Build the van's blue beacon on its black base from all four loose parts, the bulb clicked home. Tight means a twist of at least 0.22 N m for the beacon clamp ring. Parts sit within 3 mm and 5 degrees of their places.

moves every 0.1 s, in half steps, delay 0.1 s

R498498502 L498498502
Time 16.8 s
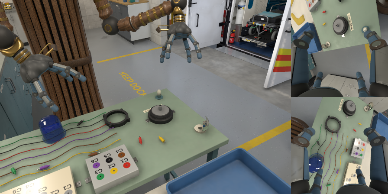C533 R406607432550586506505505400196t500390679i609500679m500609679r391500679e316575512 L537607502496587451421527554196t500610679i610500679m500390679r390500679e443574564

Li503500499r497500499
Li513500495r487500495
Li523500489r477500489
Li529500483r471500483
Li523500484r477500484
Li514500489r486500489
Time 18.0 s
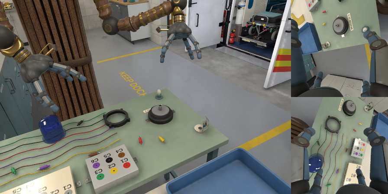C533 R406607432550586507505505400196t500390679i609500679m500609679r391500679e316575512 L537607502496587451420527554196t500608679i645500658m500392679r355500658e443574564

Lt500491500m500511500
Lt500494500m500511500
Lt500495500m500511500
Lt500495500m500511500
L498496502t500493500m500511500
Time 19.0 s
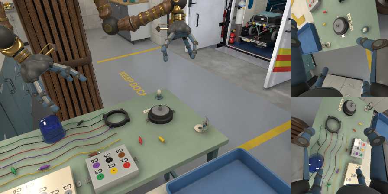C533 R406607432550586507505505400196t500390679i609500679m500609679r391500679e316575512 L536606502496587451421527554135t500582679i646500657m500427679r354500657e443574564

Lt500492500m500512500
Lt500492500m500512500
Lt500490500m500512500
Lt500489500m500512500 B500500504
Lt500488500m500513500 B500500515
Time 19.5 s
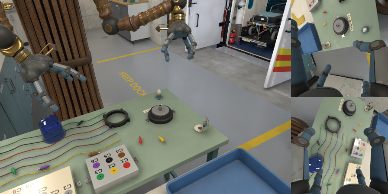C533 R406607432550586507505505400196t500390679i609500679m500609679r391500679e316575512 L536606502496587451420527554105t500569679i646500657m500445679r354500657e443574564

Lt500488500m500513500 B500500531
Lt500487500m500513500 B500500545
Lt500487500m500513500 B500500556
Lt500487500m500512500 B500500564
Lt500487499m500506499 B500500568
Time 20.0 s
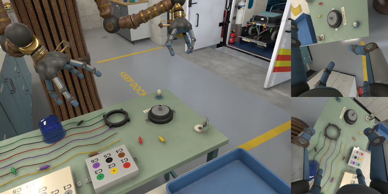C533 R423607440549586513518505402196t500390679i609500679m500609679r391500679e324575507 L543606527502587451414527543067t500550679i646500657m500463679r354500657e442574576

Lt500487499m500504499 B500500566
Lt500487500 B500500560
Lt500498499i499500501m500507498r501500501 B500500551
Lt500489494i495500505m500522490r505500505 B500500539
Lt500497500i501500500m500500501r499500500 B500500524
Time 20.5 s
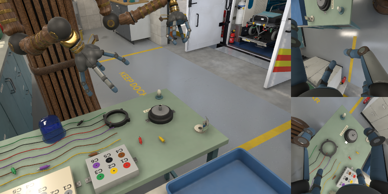C533 R449607458545586523539505408196t500390679i609500679m500609679r391500679e338575502 L547606569513587452407527523042t500532679i646500657m500470679r354500657e437574596

Lt500491497i497500502m500507496r503500502
Lt500507503i501500499m500488505r499500499
Lt500502502i503500497r497500497
Li503500497r497500497
Li505500496r495500496
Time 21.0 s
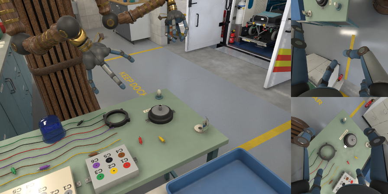C533 R455607464543586526545505411196t500390679i609500679m500609679r391500679e341575501 L546606580516587453405527518036t500530678i642500661m500475677r358500661e436574599

Li505500496r495500496
Li503500497r495500496
Li503500497
hold
hold
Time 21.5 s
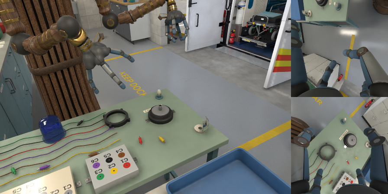C533 R455607464543586526545505411196t500390679i609500679m500609679r391500679e341575501 L546606580516587453405527518038t500529679i645500659m500472678r354500658e436574600

R496500499 L496500499
R498508502e504510499 L498508502e504510501
R498524502e504524499 L498522502e504524503
R498538502e502536498 L496536499e502536502
R496546499e500540500 L496546499e500540500
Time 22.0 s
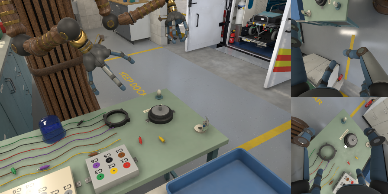C533 R455610464543586526545505411196t500390679i609500679m500609679r391500679e341577501 L546609580516587453405527518038t500529679i646500657m500472678r355500659e436576600

R496548499e500540500 L496548499e500540498
R496542499e502540500 L498540502e502540500
R496536499e504540499 L498536502e504540501
R498538502e504540499 L496536499e502540500
R498538500e504540499 L496538499e502540500
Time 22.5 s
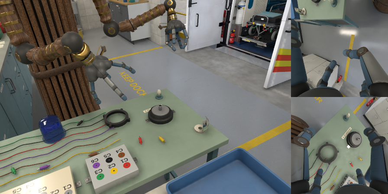C533 R455623464543586526545505411196t500390679i609500679m500609679r391500679e340589501 L546621581516587453405527518038t500529679i646500657m500472678r355500659e435588599

R498538500e504540499 L496538499e502540500
R498538500e504540499 L496536499e504540503
R498534500e504540499 L498532500e504540503
R496522499e507536497 L498520502e508536503
hold
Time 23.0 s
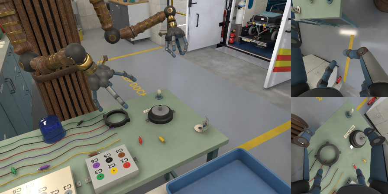C533 R455634464543586526545505411196t500390679i609500679m500609679r391500679e341600501 L546632580516587453405527518038t500529679i646500657m500472678r355500659e435599599

hold
hold
hold
L498500500
R494498499t500503500i497500500m500497500r503500500 L497500495
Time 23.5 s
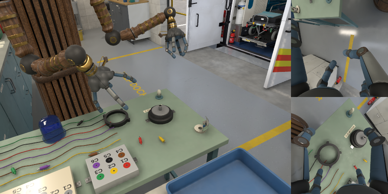C533 R455635464543586526545505411196t500390679i609500679m500609679r391500679e341602501 L546633580516587453405527518038t500529679i646500657m500472679r355500659e436601600

R479496495t500509500i491500500m500491500r509500500 L497498479
R457494488496496499500t500512500i488500500m500488500r512500500 L496498457
R430490479486490500500t500510500i489500500m500489500r511500500 L497498429502500498500
R409486474476482500500t500507500i489500500m500489500r511500500 L496498406503500496500
R399486471467472503500t500505500i489500500m500489500r511500500 L498496394505500495500
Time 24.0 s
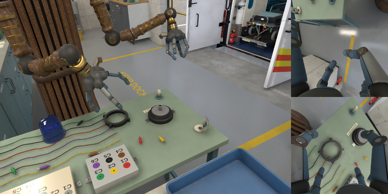C533 R447633461543587523548500412176t500402679i597500679m500597679r403500679e335603502 L546633571516587454405527518038t500529679i646500657m500472679r355500659e435602597

R397486470461466506500t500505500i489500500m500489500r511500500 L498496393505500493500
R397488470458464508500t500506500i489500500m500489500r511500500 L498498391507500491500
R397488470458462510500t500507500i489500500m500489500r511500500 L498500391508500489500
R395490470460462512500t500508500i489500500m500489500r511500500 L498498391508500489500
R395490470459462514500t500509500i490500500m500490500r510500500 L498498391508500489500
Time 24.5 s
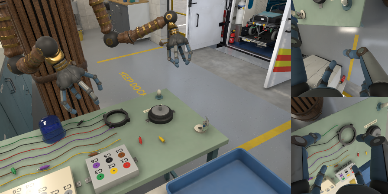C533 R419630452534594502573475436151t500411679i581500679m500581679r419500679e318604509 L547633541521589459407532520038t500529679i646500657m500472679r355500659e435602592

R395492470461462516500t500509500i496500500m500496500r504500500e420490518 L498500391508500489500
R395494470463464519500t500509500i497500500m500497500r503500500 L496500390508498489500
R397496470465466519500t500504500i499500500m500499500r501500500 L499500389508498489500e542490488
R401500473471472516500t500506499i484500498m500484498r516500498 L498500391508500489500
R417506475480482511500t500500499i499500500m500499500r501500500 L500500393507500491500
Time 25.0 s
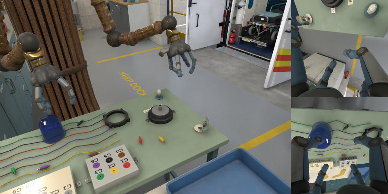C533 R393628443525595480592470473130t500424679i573500679m500573679r427500679e294600514 L547634514529590467410537522038t500529679i646500657m500472679r355500659e443600588

R438510483489492506500t500501500i499500500m500499500r501500500 L500502391507500491500
R463514490t500502500i507500500m500507500r493500500 L502502391508502489500
R484516496i504500500m500504500r496500500 L502502391508502489500
R496512499500500500500 L502504391507500491500
R498506502 L502506391507500491500e566456437
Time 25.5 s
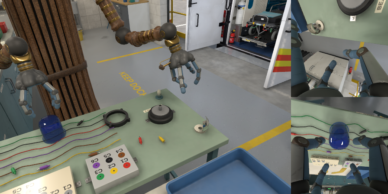C533 R376631437521593471596474488124t500428679i571500679m500571679r429500679e281596519 L548635480538589475414543526038t500529679i646500657m500472679r355500659e459594578

L504506393507500491500
L506506394507500491500
L506508394505500493500
R500500502 L507510400503502496500
L508512418500502498500
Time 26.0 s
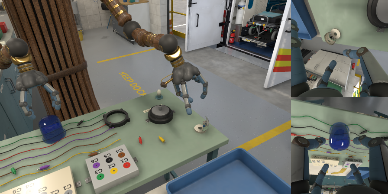C533 R375632437521593471596475488124t500428679i572500679m500572679r428500679e281596519 L550638450545588483417548529038t500529679i646500657m500472679r355500659e474580556

L509514441500500498500
L509514467
L510512489
L508510501
L504504503
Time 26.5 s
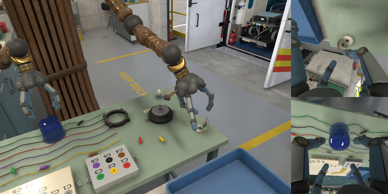C533 R375632437521593471596475488124t500428679i572500679m500572679r428500679e281596519 L553642435546587484418548530038t500529679i646500657m500472679r355500659e477570541

L502500502
hold
hold
hold
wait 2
R497498504 L499500506
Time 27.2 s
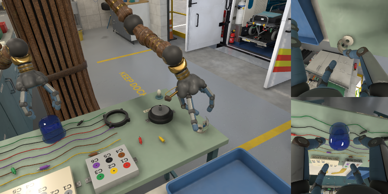C533 R376632437521593471596475488124t500428679i572500679m500572679r428500679e281596519 L553643435546587484418548530038t500529679i646500657m500472679r355500659e477570541

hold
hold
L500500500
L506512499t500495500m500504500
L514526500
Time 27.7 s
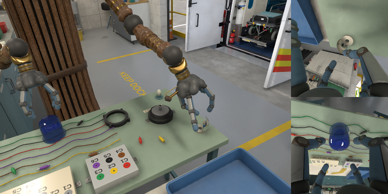C533 R375632438521593471596474488124t500428679i572500679m500572679r428500679e281596519 L554644435546587483418549530038t500529679i646500657m500472679r355500659e477570541

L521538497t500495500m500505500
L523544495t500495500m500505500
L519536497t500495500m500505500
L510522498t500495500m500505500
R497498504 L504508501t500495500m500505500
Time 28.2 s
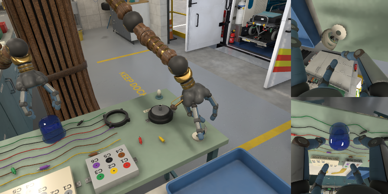C533 R375632437521593471596475488124t500428679i572500679m500572679r428500679e281596519 L559654433546588484418548530024t500521679i646500657m500478679r355500659e478564533

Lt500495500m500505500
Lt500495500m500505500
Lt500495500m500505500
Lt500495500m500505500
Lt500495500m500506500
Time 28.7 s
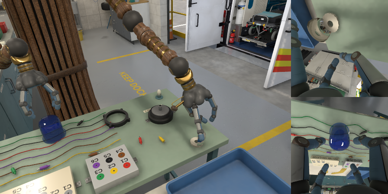C533 R375632438521593471596474488124t500428679i572500679m500572679r428500679e280595519 L560655433546587484418548530008t500513679i646500657m500485679r355500659e478563532

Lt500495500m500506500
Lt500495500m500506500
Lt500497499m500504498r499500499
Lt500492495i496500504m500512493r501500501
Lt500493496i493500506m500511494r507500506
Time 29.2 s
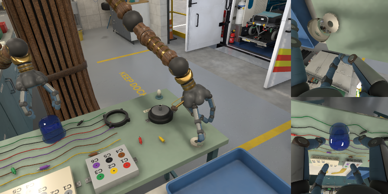C533 R375632438521593471596474488124t500428679i572500679m500572679r428500679e280595519 L560655433546587484418548530000t500507679i646500657m500491680r356500659e478563532

Lt500496498i493500506m500507497r508500506
L497496504i494500505m500506497r506500505
L489482504t500503499i499500501m500499498r501500500
L482466509t500514500i504500497m500488499r494500495e506514527
L478456511t500520501i507500494m500480500r495500495
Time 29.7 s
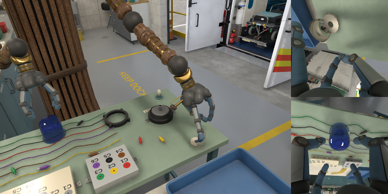C533 R375632438521593471596475488124t500428679i572500679m500572679r428500679e280595519 L558653433546587484418548530000t500509679i639500664m500491679r363500665e477564533

L476454513t500519500m500481501r489500490
L480464509m500487501r490500491
L491478507i502500498
L496488501t500501500i502500498m500498500r495500496
L498492502r495500496
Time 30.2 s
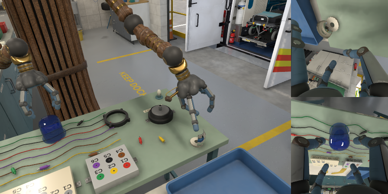C533 R375632438521593471596474488124t500428679i572500679m500572679r428500679e280595519 L554644435546587483418549530039t500529679i644500659m500471679r357500660e478570541

Li503500497
L497496504r499500499
Lr499500499
hold
hold
R503500507500498500500 B502500497
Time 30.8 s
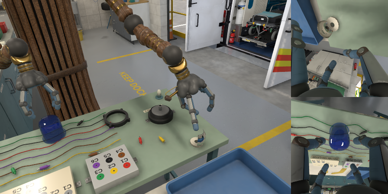C533 R375632438521593471596474488124t500428679i572500679m500572679r428500679e280595519 L554643435546587484418548530039t500529679i643500660m500471679r355500659e478570542

R508500511500496500500 B504500492
R514498514500494500500 B506500488
R518498517500494500500 B508500485
R517500519500494500500 B510500483
R515500518500494500500 B509500482
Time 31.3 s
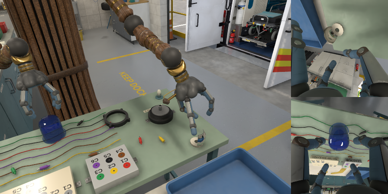C533 R376632438521593471596475489124t500428679i572500679m500572679r428500679e281596519 L551643427545587482419548533039t500529679i643500660m500471679r355500659e479570535

R511498518500494500500 B508500485
R508498515500496500500 B506500489
hold
hold
hold
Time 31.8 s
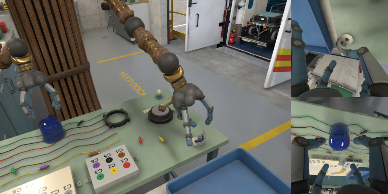C533 R375632437521593471596475488124t500428679i572500679m500572679r428500679e281595519 L546643415544587480421548537039t500529679i643500660m500471679r355500659e479570527

hold
hold
hold
hold
hold
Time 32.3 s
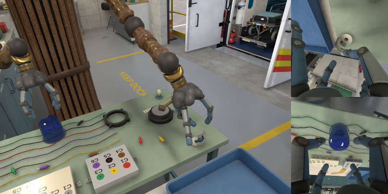C533 R375632438521593471596475488124t500428679i572500679m500572679r428500679e281596519 L546643415544587480421548537039t500529679i643500660m500471679r355500659e479570527

hold
L498498502500502500500i503500497
L496500497500508500500t500495500m500505500
L495506491500514500500
L501516490500516500500t500495500i503500497m500505500
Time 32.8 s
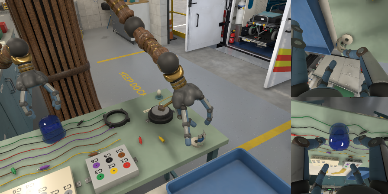C533 R375632438521593471596475488124t500428679i572500679m500572679r428500679e281596519 L546643415544587479422548539037t500528679i643500660m500472679r355500659e479570527

L508526489498512500500t500495500m500505500
L516536488498506500500t500495500m500505500
L518540489t500495500m500505500
L513530492t500495500m500505500
L507518497t500495500m500505500
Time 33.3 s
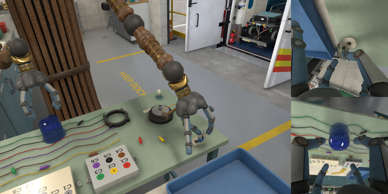C533 R376632438521593471596475488124t500428679i572500679m500572679r428500679e281596519 L550653410542587475425548545020t500519679i642500661m500480679r355500659e479566522

L502508502t500495500m500506500
Lt500495500m500506500
Lt500495500m500506500
Lt500495500m500506500
L500498502t500495500m500506499
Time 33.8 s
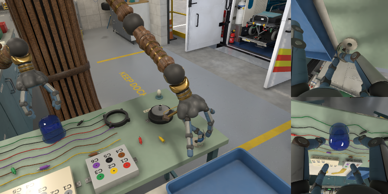C533 R375632438521593471596475488124t500428679i572500679m500572679r428500679e281596519 L550655410542587475425549545005t500512679i642500661m500487680r355500659e479564519

hold
Lt500495497i503500497m500508495r500500499
Lt500490493i499500500m500516490r503500502
Lt500485490i496500504m500523484r507500505
Li493500505r507500506
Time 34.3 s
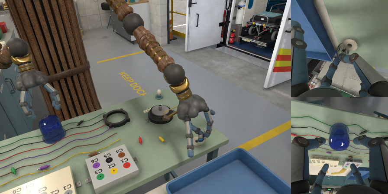C533 R375632438521593471596475488124t500428679i572500679m500572679r428500679e281596519 L550655410542587475425549545000t500508678i639500663m500491679r361500663e479564519

Li494500504r505500504
Li493500505m500521486r503500502
L497494504i492500505r503500502
L497478506i492500505r503500502
L495462509500502500500r503500502
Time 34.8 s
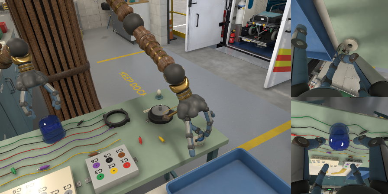C533 R375632438521593471596475488124t500428679i572500679m500572679r428500679e281596519 L550654410542587475425549545000t500508678i629500671m500492678r369500670e479564520

L482454524500504500500i494500503r503500502
L470452540500506500500
L462452551500510500500i495500502e499546573
L454456562500514500500i495500502
L447462573500518500500i495500502
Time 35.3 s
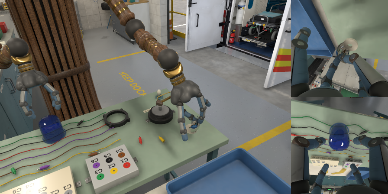C533 R375632438521593471596475488124t500428679i572500679m500572679r428500679e281595519 L543641419540587472429549550000t500508678i621500675m500492678r372500672e480574535

L439466580500518500500
L435470585500518500500
L432476587500520502500e439554580
L432482587500520502500e428548572
L434486587500518500500e412546562
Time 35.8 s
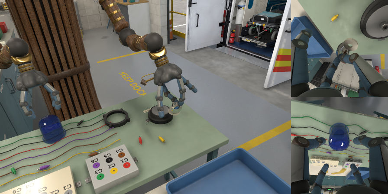C533 R375632438521593471596475488124t500428679i572500679m500572679r428500679e281596519 L528633439535587464438550561000t500508678i617500676m500492678r372500672e466592559

L435492581502516500500
L445504569502510500500
L460512551502506500500
L478518527
L493520509
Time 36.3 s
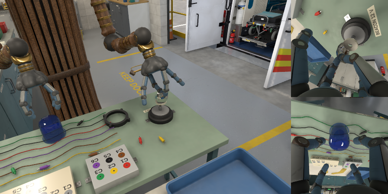C533 R375632438521593471596475488124t500428679i572500679m500572679r428500679e281596519 L512632458530587460446550568000t500508678i617500676m500492678r372500672e439602571

L497514504
L499506504
hold
hold
hold
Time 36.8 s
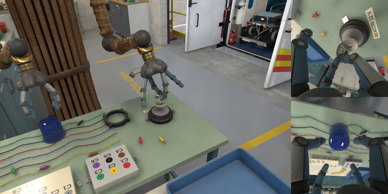C533 R376632438521593471596475488124t500428679i572500679m500572679r428500679e281596519 L512636459530587461446549568000t500508678i617500676m500492678r372500672e436602572

hold
Lt500485491i499500501m500520487
hold
L498500500
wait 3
L500502502498500500500
